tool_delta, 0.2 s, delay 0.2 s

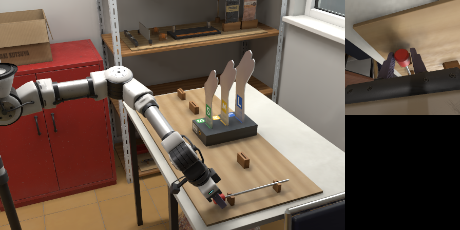R 125 791 922, 49 85 18, -34 0 94, 35. Base. Camera 827, -1 47 88, 100 3 0

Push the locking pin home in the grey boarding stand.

R496500492500500500465 B500500500
